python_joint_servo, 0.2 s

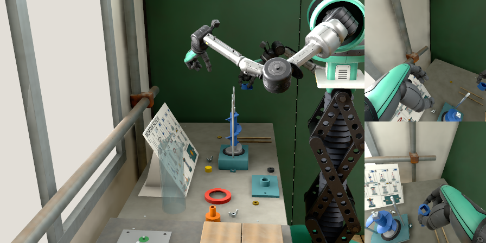R joints -17 13 -16 141 -5 -77 59, 371 -115 326, 23 44 -87, 88 -47 0, 13, tips 15 28 124, 15 68 125, 6 44 64, -10 42 58, -21 41 52. L joints 48 35 -32 89 82 -76 10, 521 99 449, -27 -46 -84, -85 53 -2, 45, tips 15 -17 124, 24 -77 125, 6 -76 125, -10 -40 66, -22 -39 60. Torso joints 441. Base. Camera 166 1783 795, 25 -91 -32, -97 -25 -5
right.servo_j([-0.295, 0.226, -0.281, 2.466, -0.085, -1.335, 1.038])
right.gripper.move(0.013)
right.move_thumb(0.015, 0.028, 0.124)
right.move_index(0.015, 0.068, 0.125)
right.move_middle(0.006, 0.044, 0.064)
right.move_ring(-0.010, 0.042, 0.058)
right.move_little(-0.021, 0.041, 0.052)
left.servo_j([0.841, 0.614, -0.551, 1.560, 1.424, -1.324, 0.171])
left.gripper.move(0.045)
left.move_thumb(0.015, -0.017, 0.124)
left.move_index(0.024, -0.077, 0.125)
left.move_middle(0.006, -0.076, 0.125)
left.move_ring(-0.010, -0.040, 0.066)
left.move_little(-0.022, -0.039, 0.060)
torso.move(0.441)
base.move(0.000, 0.000, 0.000)

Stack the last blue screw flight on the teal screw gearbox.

right.servo_j([-0.063, 0.211, -0.497, 2.461, -0.209, -1.574, 1.192])
right.gripper.move(0.000)
right.move_thumb(0.015, 0.035, 0.123)
right.move_index(0.016, 0.062, 0.124)
right.move_ring(-0.010, 0.041, 0.058)
right.move_little(-0.021, 0.040, 0.053)
left.servo_j([0.840, 0.614, -0.550, 1.559, 1.425, -1.324, 0.170])
left.gripper.move(0.044)
left.move_middle(0.006, -0.077, 0.125)
left.move_ring(-0.010, -0.041, 0.066)
left.move_little(-0.021, -0.038, 0.060)
